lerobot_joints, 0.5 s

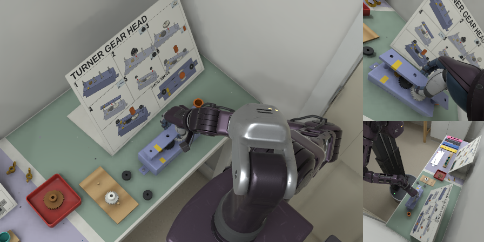R joints -10 48 -22 109 15 -48 41, 387 -267 98, 1 -1 -100, 100 1 1, 29, tips 13 19 104, 20 60 105, 5 60 105, -9 36 47, -18 35 43. Torso joints 851. Base. Camera 2 235 1323, 28 -39 -88, -72 -69 8
{"j1.pos": -9.6, "j2.pos": 48.5, "j3.pos": -22.3, "j4.pos": 109.3, "j5.pos": 14.9, "j6.pos": -47.7, "j7.pos": 40.6, "grip.pos": 36, "thumb_x.pos": 12.6, "thumb_y.pos": 18.5, "thumb_z.pos": 104.2, "index_x.pos": 19.6, "index_y.pos": 60.1, "index_z.pos": 105.0, "middle_x.pos": 5.4, "middle_y.pos": 60.2, "middle_z.pos": 105.1, "ring_x.pos": -8.9, "ring_y.pos": 35.7, "ring_z.pos": 46.6, "little_x.pos": -18.3, "little_y.pos": 34.8, "little_z.pos": 42.6, "t1.pos": 850.8, "forward.pos": 0.0, "left.pos": 0.0, "turn_left.pos": 0.0}

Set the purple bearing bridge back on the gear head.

{"j1.pos": -9.4, "j2.pos": 46.8, "j3.pos": -23.0, "j4.pos": 106.1, "j5.pos": 13.7, "j6.pos": -45.4, "j7.pos": 40.0, "grip.pos": 18, "thumb_x.pos": 14.4, "thumb_y.pos": 36.0, "thumb_z.pos": 100.0, "index_x.pos": 18.7, "index_y.pos": 50.2, "index_z.pos": 102.8, "middle_x.pos": 5.1, "middle_y.pos": 52.2, "middle_z.pos": 102.7, "ring_x.pos": -9.1, "ring_y.pos": 35.9, "ring_z.pos": 46.4, "little_x.pos": -17.9, "little_y.pos": 34.8, "little_z.pos": 42.5, "t1.pos": 850.9, "forward.pos": 0.2, "left.pos": -0.1, "turn_left.pos": 0.0}
